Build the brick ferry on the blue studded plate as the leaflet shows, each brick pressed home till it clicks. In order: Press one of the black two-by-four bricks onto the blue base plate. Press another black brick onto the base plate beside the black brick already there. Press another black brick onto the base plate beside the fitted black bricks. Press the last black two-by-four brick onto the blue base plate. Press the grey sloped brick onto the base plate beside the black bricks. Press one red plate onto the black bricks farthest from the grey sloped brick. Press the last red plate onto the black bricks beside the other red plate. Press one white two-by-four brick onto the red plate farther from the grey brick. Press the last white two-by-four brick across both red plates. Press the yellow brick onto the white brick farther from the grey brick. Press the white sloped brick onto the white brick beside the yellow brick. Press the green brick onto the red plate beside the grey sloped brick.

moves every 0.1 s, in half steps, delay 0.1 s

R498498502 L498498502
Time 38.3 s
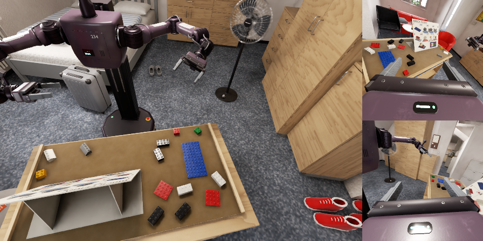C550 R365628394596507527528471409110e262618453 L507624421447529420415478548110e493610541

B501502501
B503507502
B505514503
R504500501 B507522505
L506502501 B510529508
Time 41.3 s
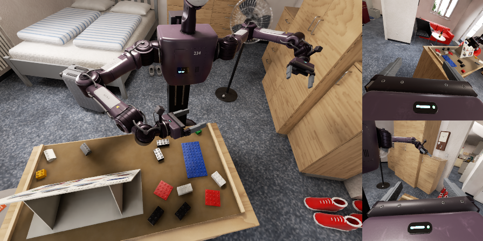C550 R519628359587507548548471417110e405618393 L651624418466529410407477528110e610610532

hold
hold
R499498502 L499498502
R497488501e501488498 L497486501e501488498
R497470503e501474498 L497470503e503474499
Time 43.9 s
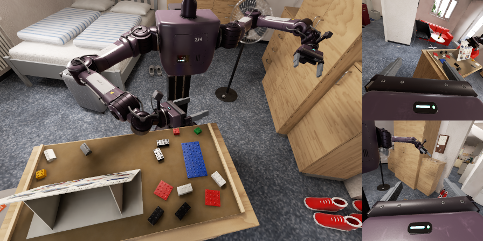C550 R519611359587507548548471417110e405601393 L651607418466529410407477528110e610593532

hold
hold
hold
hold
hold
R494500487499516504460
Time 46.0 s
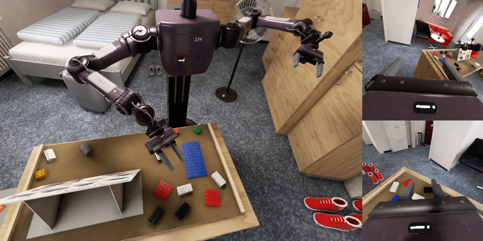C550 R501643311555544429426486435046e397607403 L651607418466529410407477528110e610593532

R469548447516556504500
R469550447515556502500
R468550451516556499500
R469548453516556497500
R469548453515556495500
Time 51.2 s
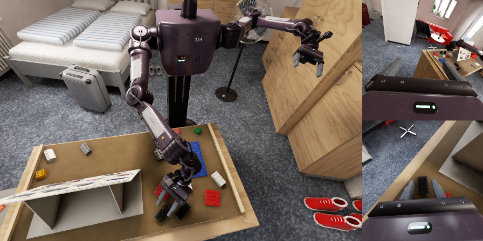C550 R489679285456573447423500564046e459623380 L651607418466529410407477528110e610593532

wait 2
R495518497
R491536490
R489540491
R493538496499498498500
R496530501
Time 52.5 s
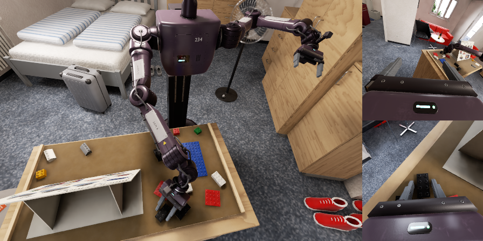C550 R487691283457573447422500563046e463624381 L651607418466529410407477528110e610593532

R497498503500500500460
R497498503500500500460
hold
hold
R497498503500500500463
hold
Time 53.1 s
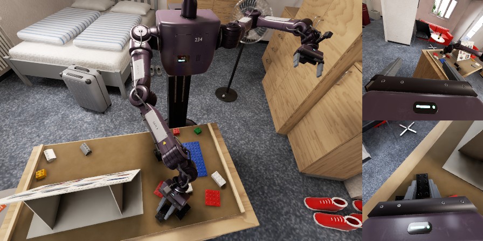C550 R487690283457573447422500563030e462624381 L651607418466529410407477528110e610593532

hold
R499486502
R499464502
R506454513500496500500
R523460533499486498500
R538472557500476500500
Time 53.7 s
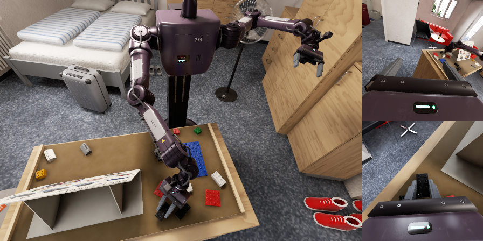C550 R488684284458573446422500562030e459624381 L651607418466529410407477528110e610593532

R552482574500468500500
R561490584502464499500
R564496587502464499500
R564500587500464500500
R564504587501464502500
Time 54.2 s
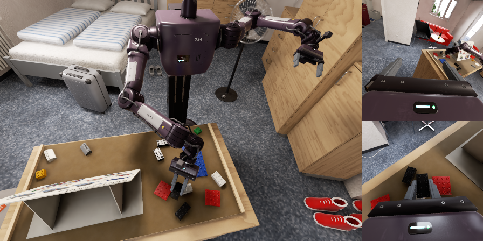C550 R503679304476573436407501536030e447633386 L651607418466529410407477528110e610593532

R565506589502464501500
R567508590502462499500
R560510582500464500500
R551512572500466500500
R542514556502470499500
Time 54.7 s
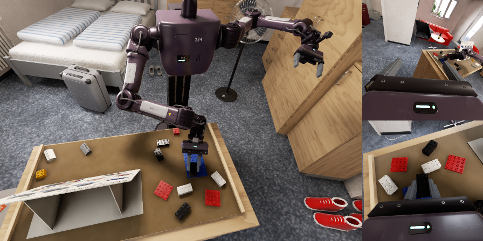C550 R519681325497573432400500505030e443638390 L651607418466529410407477528110e610593532

R529518539502478499500 L496498501
R515516523501488498500
R505510509499494498500
R499506502500498500500
hold
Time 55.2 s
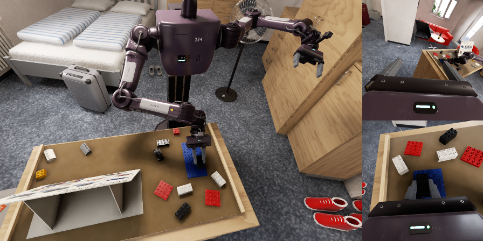C550 R528685336511573433401500484030e439634388 L651607418466529410407477528110e610593532

hold
hold
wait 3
R497502490
R499506482
R500506485
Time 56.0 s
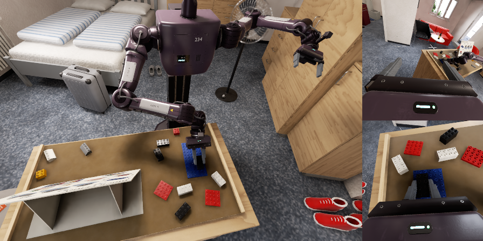C550 R528686336511573433401500484030e440634388 L651607418466529410407477528110e610593532

R499506498
R499504502
R497504503
R496510501
R496518501502500499500
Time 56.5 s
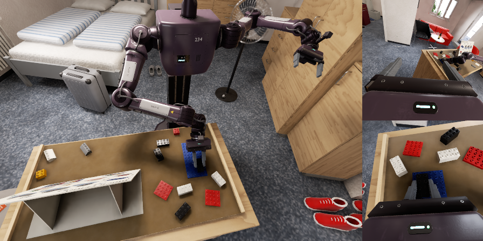C550 R528688334511573433401500484030e440633387 L651607418466529410407477528110e610593532

R496528501504500501500
R497538503505500503500
R497540503
hold
hold
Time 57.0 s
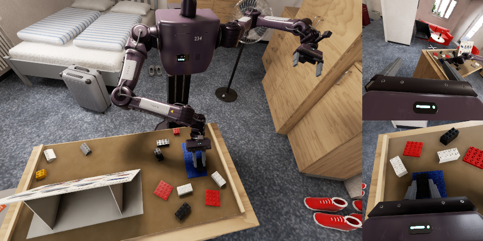C550 R528688334511572432401501485030e440632387 L651607419466529410407478528110e610593532

R497542503
R497546503
hold
hold
hold
R496522501507498502500
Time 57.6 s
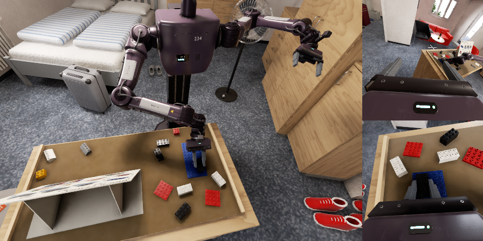C550 R528688334511572431401500485030e440632386 L651607419466529410407478528110e610593532

R496504501504498501500
R496500501
hold
hold
hold
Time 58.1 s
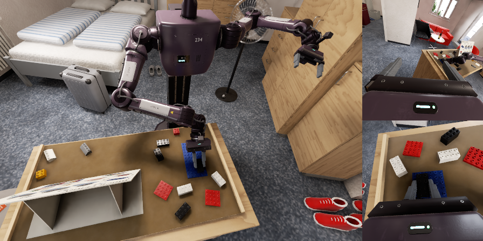C550 R528688333511573433401500484030e439633387 L651607417466529410407477528110e610593532

hold
hold
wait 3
R499494502
R499492502
R499492502
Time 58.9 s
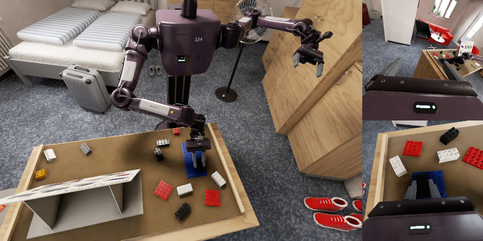C550 R528688334511573433401500484030e439632387 L651607418466529410407477528110e610593532

R497496503
R497498503
hold
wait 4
R499508502502500499500
R497520503502502501500
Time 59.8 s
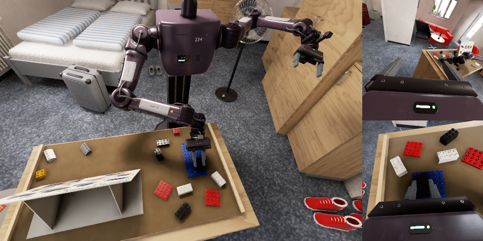C550 R528687334511573433401500484030e439633387 L651607418466529410407477528110e610593532

R497526503502502501500
R497532503504500501500
R497532503
hold
hold
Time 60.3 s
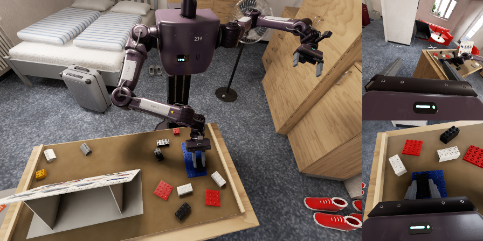C550 R528689334511573432401500485030e440632387 L651607419466529410407478528110e610593532

R497538503
R497544503
R497546503
hold
hold
R497522503506500500500
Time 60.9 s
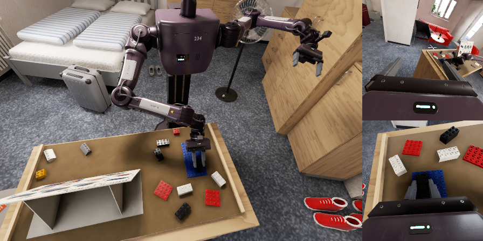C550 R528689334511572432401500485030e440632387 L651607419466529410407478528110e610593532

R497504503504500501500
R497500503
R499498502
hold
hold
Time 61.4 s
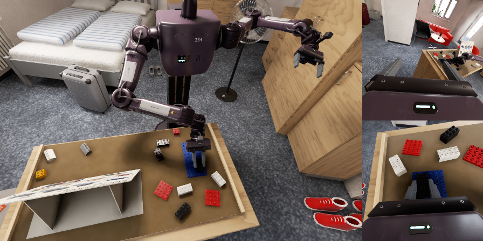C550 R528689334511573433401500485030e440633387 L651607418466529410407477528110e610593532

hold
hold
R497500503500500500510 L497498503500500500468
R497500503500500500509
hold
hold
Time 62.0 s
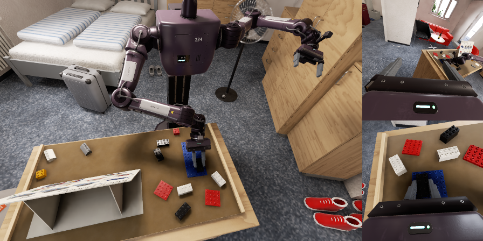C550 R528689334511573433401500485030e440633387 L651607418466529410407477528110e610593532

hold
hold
hold
hold
R498486501 L485494498503508497500
R498464501 L464488490509522489500
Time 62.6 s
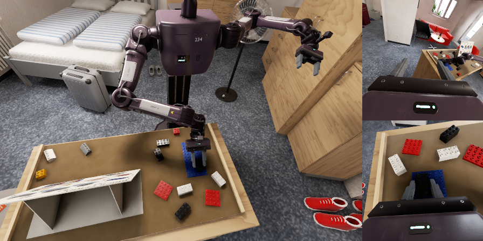C550 R528689334510573433401500485039e440633387 L651607418466529410407477528078e610593532

R485448500500494500500 L435490480514530485500
R461444497500484500500 L410506471514528485500
R436442494502474499500e421472509 L393518464510524486500
R414440493502466501500e395458519 L386526461507522489500
R402440492502460501500 L386532461507520489500
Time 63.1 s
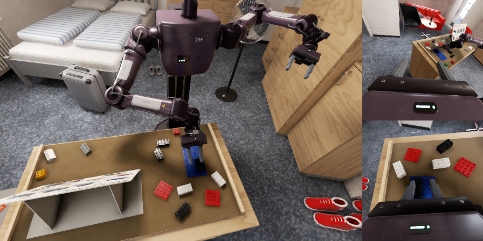C550 R521676333518574435404500473039e430631389 L632608411451543424413484547078e614585528

R398442493502460501500 L388536461505518490500e527512477
R398446493502460499500 L390540460506516492500
R398448493502460499500 L392540460506514492500
R393450493502460501500 L392542460503514491500
R391452493502460501500 L392542460503514491500
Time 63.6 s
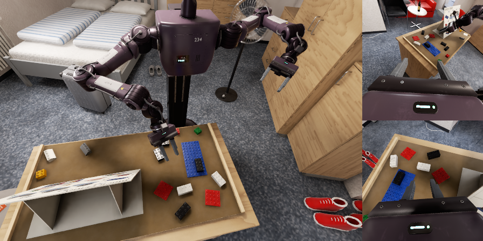C550 R493661331540575447420500440039e399614403 L601619399443552436421488560078e621587521

R398458493502460501500 L392542460504514493500
R410466494501462502500 L392542460504512493500
R428476497500468500500 L394544459504512493500
R448490499502478499500 L394546459502512493500
R471502500502486499500 L395546459502510493500
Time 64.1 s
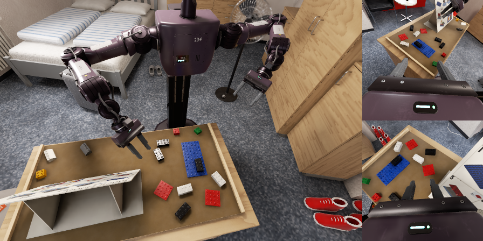C550 R467650329554576465446500416039e388603415 L571631387440559446429491570078e635589498

R488506502501494502500 L396544460502510491500
R496506501 L396544460502510491500e502544347
L396546460502510493500e483538348
L395546459502510493500e466536352
L395548459502510493500
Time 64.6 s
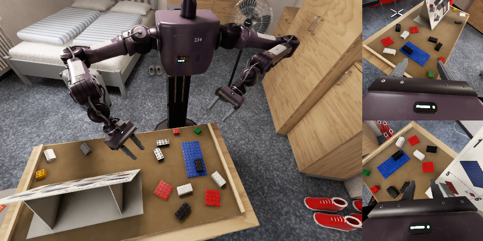C550 R463651329556577469452500412039e388603416 L541644375439565454436494577078e639600458

L395548459500510494500
R501498504 L398548460500510494500
L398550460500510494500
L400550459500508494500
L400552459502508493500
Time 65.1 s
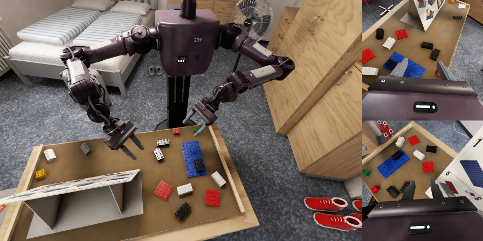C550 R463651329556577469452500412039e388603416 L511658363439569462444497583078e621610424

L400552459500508494500e396514425
L409550461500508494500
L421544466500508494500
L440538474498506494500
L461532482499504496500
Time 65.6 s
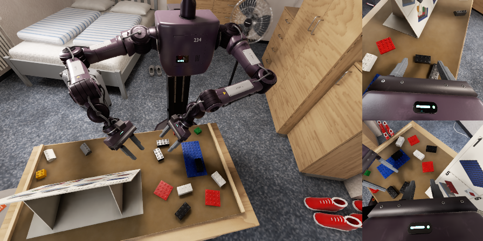C550 R463652329556577469452500412039e388603416 L484672352440573468452499587078e594615406

L482522489499502498500
L494514495500502500500
hold
L503502503
hold
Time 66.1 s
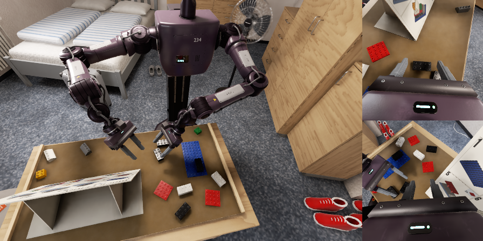C550 R463651329556577469452500412039e388603416 L478677349441574469454500589078e587616403

L502500501
hold
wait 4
R505498503 L504496505
hold
hold
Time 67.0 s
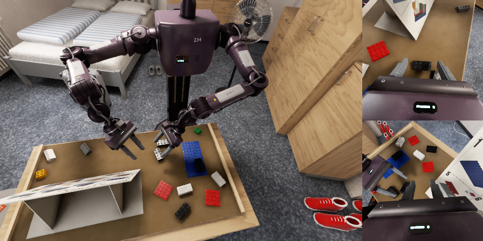C550 R463651329556577469452500412039e388603416 L478677350441574469454500589078e587616403

R503498503
hold
hold
R501498504
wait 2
L501498504500500500497
hold
L501500502
L496512499
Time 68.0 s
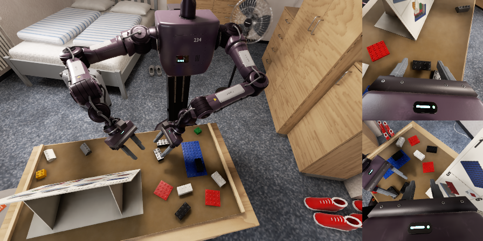C550 R463651329556577469452500412039e388603416 L478677350441574469454500589075e587616403

L493524498500498500500
L493530498
L494528500
L499528502
L501524504
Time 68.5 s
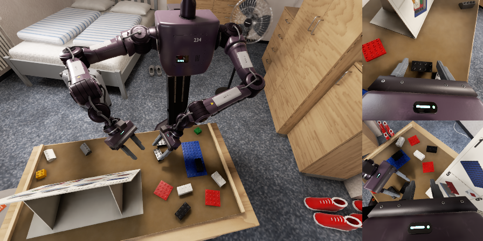C550 R463652329556577469452500412039e388603416 L476684349441575469453500588075e584619403

L502518501
L502514501
hold
hold
L501498502
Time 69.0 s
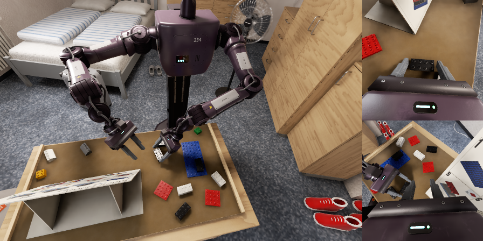C550 R463651329556577469452500412039e388603416 L476689349441574469453500588075e584621404

hold
L501498502498500501460
L501498504498500501460
L503498503500500500460
hold
L501498502500500500460
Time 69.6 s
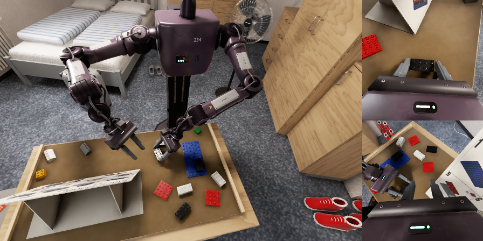C550 R463651329556577469452500412039e388603416 L476689349441574469453500588063e584621404

L501498502500500500490
L501494502500500500490
L501476502500500500490
L507454502
L527444494500506500500
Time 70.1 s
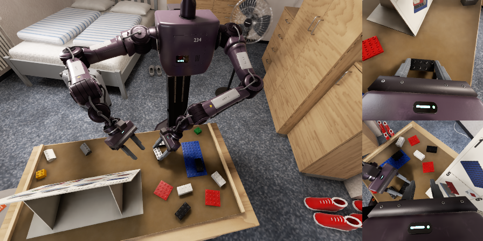C550 R463652329556577469452500412039e388603416 L476686349441574469453500588062e584620404

L553446482500512500500
L582454473500518500500
L602462465501520502500
L611472460501522502500
L612484462500522500500
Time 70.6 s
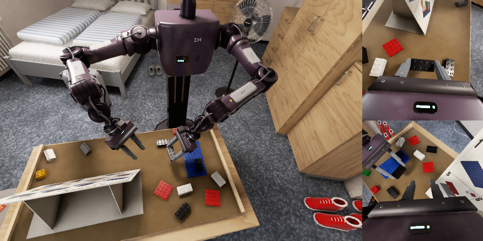C550 R463651329556577469452500412039e388603416 L496673342437574477466500594062e596611405

L596502467500520500500
L576520475500520500500
L548530486500516500500
L524534495499510498500
L509526502
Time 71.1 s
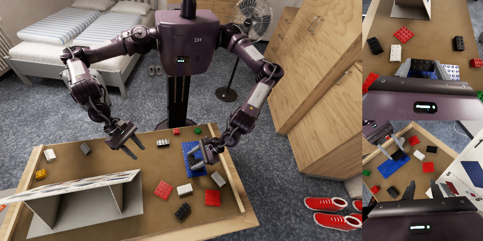C550 R463652329556577469452500412039e388603416 L517677334434574489484500599062e600606407

L503512503
L501504504
hold
hold
hold
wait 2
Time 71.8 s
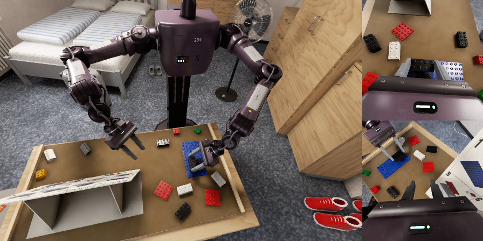C550 R463651329556577469452500412039e388603416 L517680334434575489484500599062e599608406

hold
L503512503
L503524503
L503524503501500502500
L503516503
L506510505
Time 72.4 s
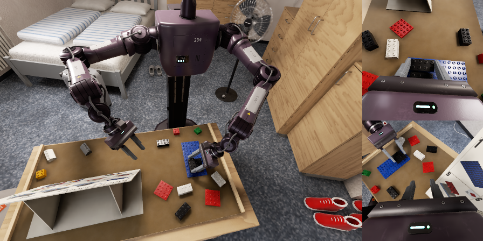C550 R463651329556577469452500412039e388603416 L518685334434574490484500599062e598610406

L506504505
L505504503
L503506503
L501512504499500498500
L501520504
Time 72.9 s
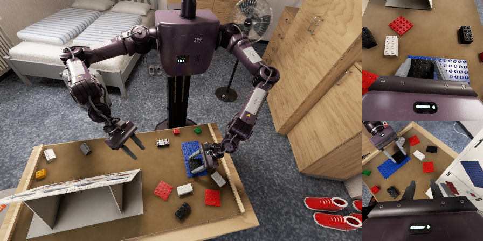C550 R463651329556577469452500412039e388603416 L518687334434574489484500599062e598611406

L501532504501500496500
L501540504
L503536503
L503534503
L501518504
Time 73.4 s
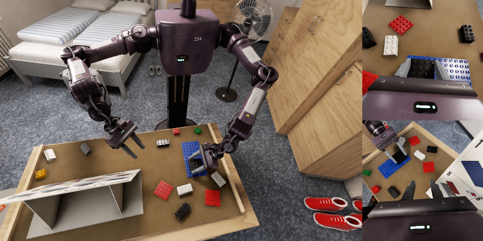C550 R463651330556577469452500412039e388603415 L518688334433574489484501599062e597611406

L501504504501500498500
L501500504
hold
hold
hold
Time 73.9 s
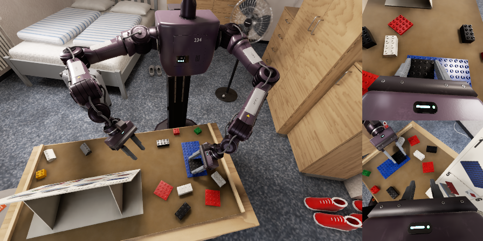C550 R463652329556577469452500412039e388603416 L518688334434574489484501599062e598611406

R501498504500500500539 L501500504502500499516
hold
hold
L501500504500500500500
hold
hold
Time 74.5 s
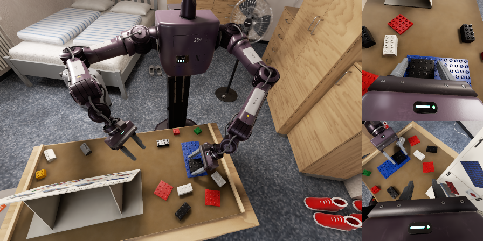C550 R463651329556577470452500412055e388603416 L518688334434574489484500599078e598611406

hold
hold
L501498502
Le490518501
Le489532505
Le485538505
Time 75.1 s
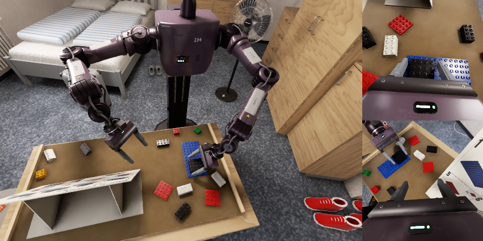C550 R463651329556577470452500412078e388602416 L518687334434574489484500599078e598612407

Le482536503
Le480534504
Le478534504
Le478532504
Le476530503
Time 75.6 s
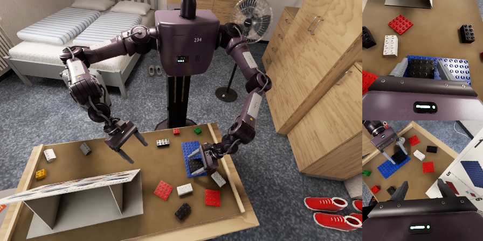C550 R463651329556577470452500412078e388603416 L518688334434574489484500599078e595623409

Le474528504
R505498503 L501494504e474524504
R523494499498502499500 L501476504e485508498
R544494495498506499500 L499458504500498500500
R569508492499508498500 L492456509500486500500
